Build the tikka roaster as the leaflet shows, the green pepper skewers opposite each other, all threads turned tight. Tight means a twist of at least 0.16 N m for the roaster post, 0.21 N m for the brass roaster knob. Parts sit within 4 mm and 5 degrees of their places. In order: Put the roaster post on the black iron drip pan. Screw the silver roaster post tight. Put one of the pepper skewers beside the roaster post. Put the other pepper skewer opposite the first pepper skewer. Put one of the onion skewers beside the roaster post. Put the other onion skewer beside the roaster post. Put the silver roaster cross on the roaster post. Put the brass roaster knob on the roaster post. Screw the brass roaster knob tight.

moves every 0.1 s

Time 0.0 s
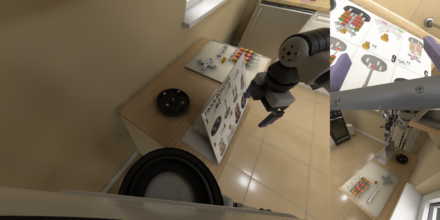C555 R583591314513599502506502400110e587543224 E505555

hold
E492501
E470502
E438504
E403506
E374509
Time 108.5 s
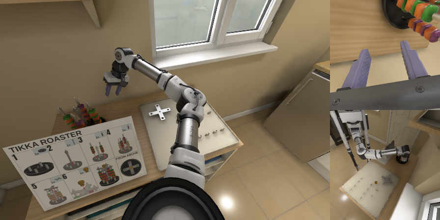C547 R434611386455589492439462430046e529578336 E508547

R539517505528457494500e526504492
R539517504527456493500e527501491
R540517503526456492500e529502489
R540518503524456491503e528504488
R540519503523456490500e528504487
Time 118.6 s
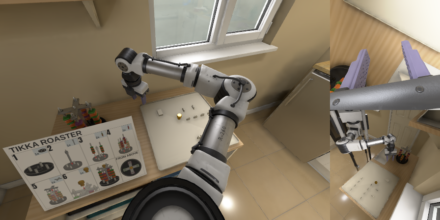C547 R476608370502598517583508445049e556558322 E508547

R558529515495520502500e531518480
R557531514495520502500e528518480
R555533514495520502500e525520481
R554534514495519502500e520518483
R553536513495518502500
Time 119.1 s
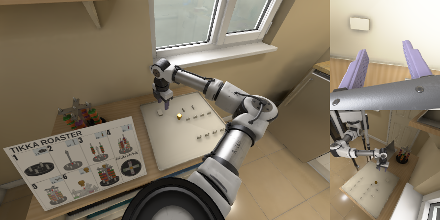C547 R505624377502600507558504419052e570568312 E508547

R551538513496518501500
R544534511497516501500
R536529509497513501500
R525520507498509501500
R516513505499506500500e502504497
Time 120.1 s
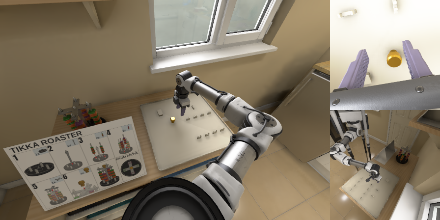C547 R528642382501600500533500406052e575578306 E508547

hold
R494500497500488500500
R489501494500474500500
R483501491499462500500e499499501
R481501490499457500500e497497504
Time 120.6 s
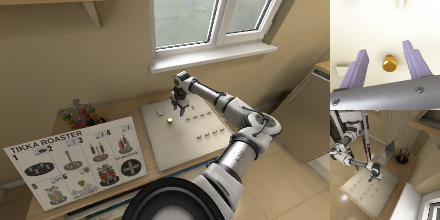C547 R525642381501600500555500416052e575578307 E508547

R481501490500459500500e497497504
R485501491500464501500e500499500
R489500494500474501500
R493501496500483500500
R496501498500491500500
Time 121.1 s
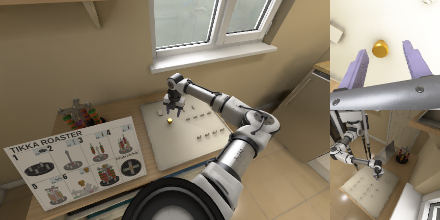C547 R517642376500600500594500465052e574577308 E508547

hold
R500500500
hold
R499500499
R495500496500499500500
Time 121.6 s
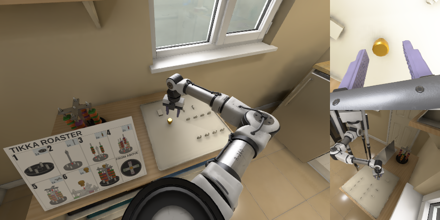C547 R516643376500600500595500468052e574578307 E508547

R490500493499498500500
R489500493499497500500
R492500495
R496500497
hold
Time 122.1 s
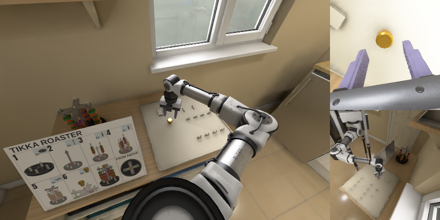C547 R512643373500600499596499471052e573578308 E508547

hold
hold
R500511500
R500522501501499500500
R499527500e498512501
R500524500e498509501
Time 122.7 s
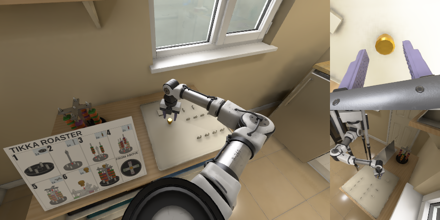C547 R512649373500600500596500472052e573581308 E508547

R500519500
R500515500500500500460
R499510500500500500460
R500505500500500500460
hold
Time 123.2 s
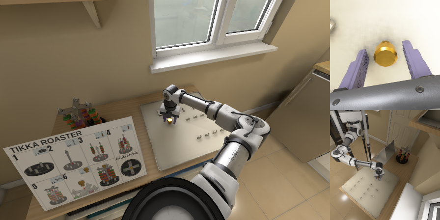C547 R512656373500600500596500472045e572585308 E508547

R500500500500500500460
R500499500500500500469
hold
hold
hold
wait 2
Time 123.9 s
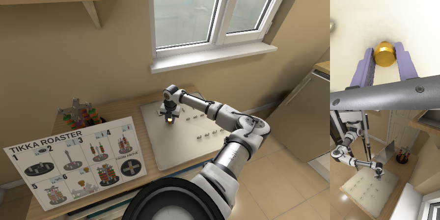C547 R512656373500600500596500472030e572585308 E508547

R498483500
R495465499500499500500
R485453496500497500500e497475506
R474451492500495500500e493472510
R466451490500493499500
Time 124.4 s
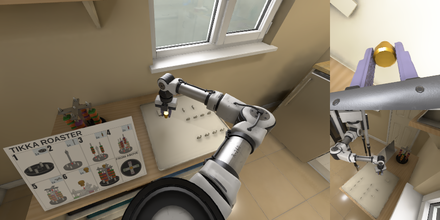C547 R505637371501600500597499477030e571575310 E508547

R463453490500493500500
R460453490499492500500
R458456489499492500500e476477519
R456458490500492500500e474477519
R455460490500492500500e472476518
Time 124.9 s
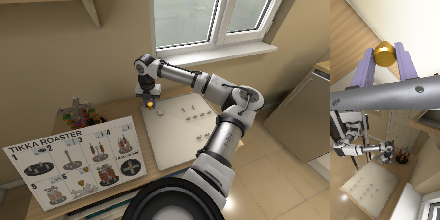C547 R483614366501600500600499490030e561564319 E508547

R453462490500491500500e467478519
R451464490500490500500e464481519
R449467491500490501500e462484518
R448471491500490500500e458484517
R445475492500490500500e454486516
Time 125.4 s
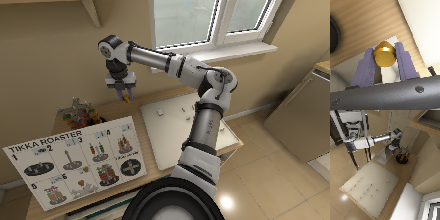C547 R460598362501600500600499506030e542554329 E508547

R443479492500490500500e450488515
R442484492500490500500e447492513
R441488492500489500500e445493510
R440494494500489501500e444496507
R439499495500489501500e444499504
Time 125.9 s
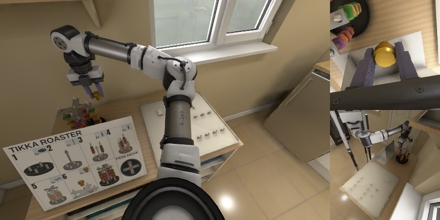C547 R427590358501600500596499527030e514549335 E508547

R440506495500489500500e442505502
R441510496501489500500e444505498
R446514498501491501500e448508496
R453515499501492501500e455509494
R466513499500494500500e466508494
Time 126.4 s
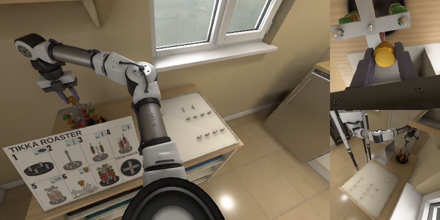C547 R399596357501600500590499543030e486553334 E508547

R478509500500496500500e478505495
R490504501
R497502501
hold
hold
R499502504501500501500
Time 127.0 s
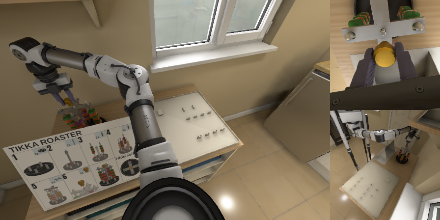C547 R395598357501600500589499545030e480554332 E508547

R497505508
R497507509
R497507507
R498506504
R499506501
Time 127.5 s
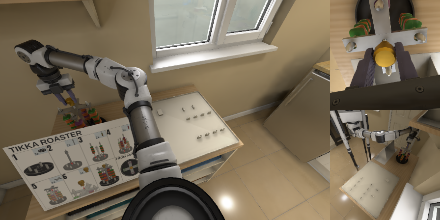C547 R394601360501600501589499545030e478556332 E508547

R500507500
R500507500
R500507500
R500507500
R500505500
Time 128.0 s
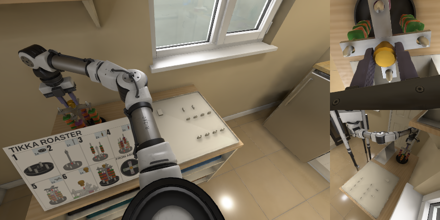C547 R394605360501600501589499545030e479558333 E508547

R500502500500500501500
hold
hold
R500502501500522500500e501496499
R500502501500545501500
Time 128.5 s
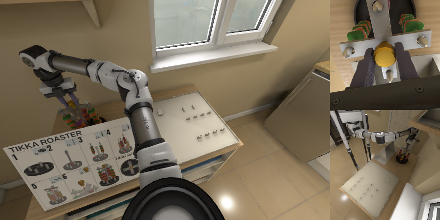C547 R394605360500600501593499536030e479558333 E508547

R500502500500556501500
R500502501500557501500e502496500
R500502501500558501500
R500502500500558501500
R500502500500557501500e502497500
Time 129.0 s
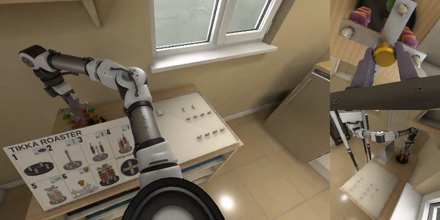C547 R394605361501600501580500440030e479556333 E508547

R500502500500557501500
R500502500500558501500e502496500
R500502500500558501500
R500502500500557501500e501496500
R500502500500557501500
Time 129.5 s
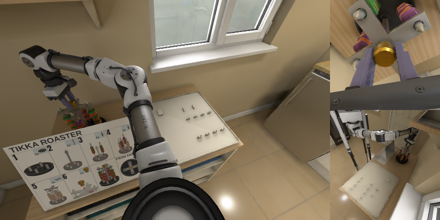C547 R394605361500600501492501400030e479554332 E508547

R500502500500557501500e502494499
R500502500500558501500
R500502500500558501500e502494499
R500502500500557501500
R500502500500557501500e501494499
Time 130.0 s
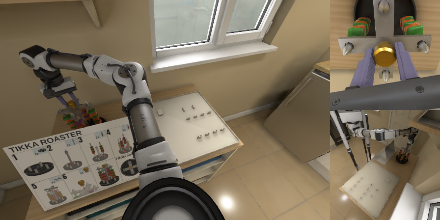C547 R394605361500600501411501454030e479551332 E508547

R500502500500557501500
R500502499500557501500e501494499
R500502499500557501500
R499502499500558501500e501493498
R499502500500558502500
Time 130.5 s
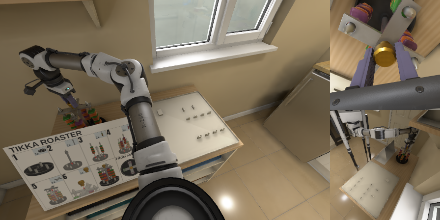C547 R394605361501600501414500551030e478549331 E508547

R499502500500557502500e501492498
R499502500500553501500
R499502500500535501500
hold
hold
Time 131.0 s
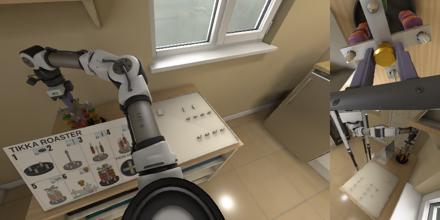C547 R394605361501600501468500595030e478546330 E508547

hold
R499502500500500501514
hold
hold
hold
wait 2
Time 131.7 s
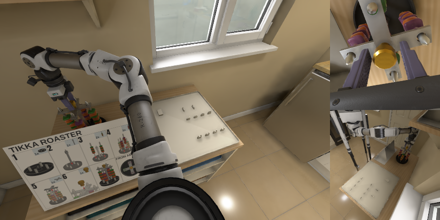C547 R394606361500600500469500595044e479546330 E508547

R500499500501488500500
R500500500501467500500e500501501
R500500500500450499500
R501500500500444499500e500506502
R500501500500444500500
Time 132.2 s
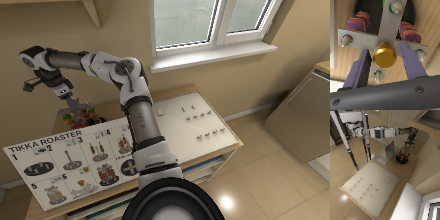C547 R394606360500600501420500560044e479548331 E508547

R500501500500444500500e501506502
R500500500500443499500
R500500500501443499500e500504501
R500500500501444500500
R500500500500444500500
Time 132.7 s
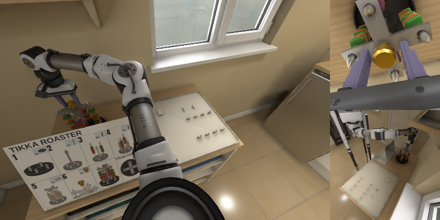C547 R394606360500600501406500465044e479551332 E508547

R501500500500444499500e500505501
R500501500500443499500
R500499500501443500500e501502501
R500500500500443500500
R500500500500444499500e500503500
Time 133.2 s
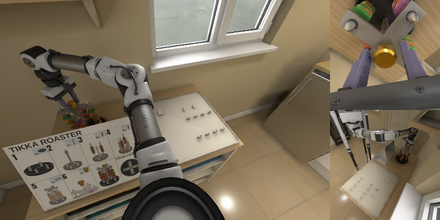C547 R394605361500600501480501402044e480554332 E508547

R500501500500444499500
R500500500501444500500
R500500500501443500500e502503501
R500500500501443500500
R500500500500443499500e499503500
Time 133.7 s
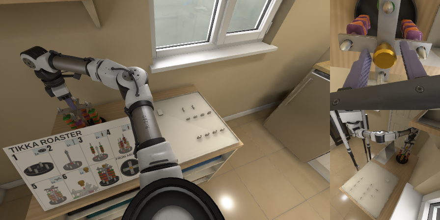C547 R394606360500600501572501430044e479556333 E508547

R500500500500444499500
R500500500500444499500e498503500
R500500500500444500500
R500500501501443500500e502500500
R500500500501443500500
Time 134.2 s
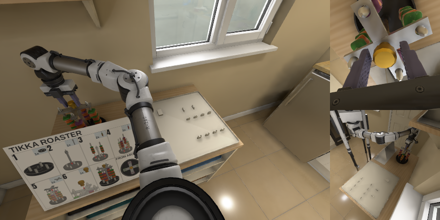C547 R394606361500600501597500523044e479558333 E508547

R500500500500444500500
R500500500500456500500e499502501
R500501500500477500500
R500500500
hold
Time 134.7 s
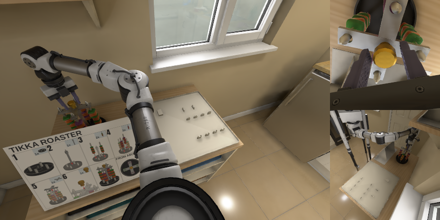C547 R394606360500600501566500575044e479559333 E508547

R500500500500500500460
R500500500500500500460
R500500500500500500460
hold
R500500500500500500460
R501500500500500500469
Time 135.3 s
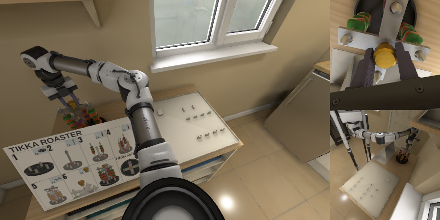C547 R394606360500600501566500575030e479559333 E508547

hold
hold
R500500500500512500500
R500500500500534500500
R500500500500550500500e500496499
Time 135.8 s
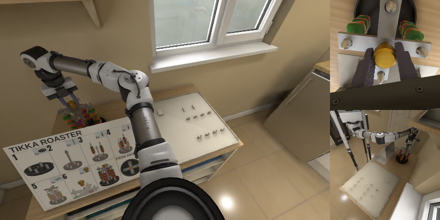C547 R394606360500600501580500559030e479559333 E508547

R500500500500556500500
R500500500499556500500e500496499
R500500500499556501500
R500500500500557501500e501497500
R500500500500557501500
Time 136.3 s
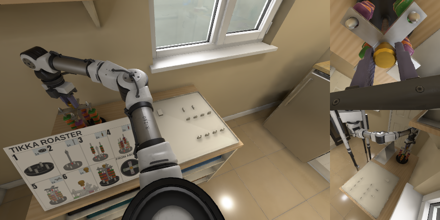C547 R394606360500600501594500465030e479557333 E508547

R500500500500557501500e501494499
R500500500500556501500
R500500500500556501500e502494499
R500500500500557501500
R500500500500557501500
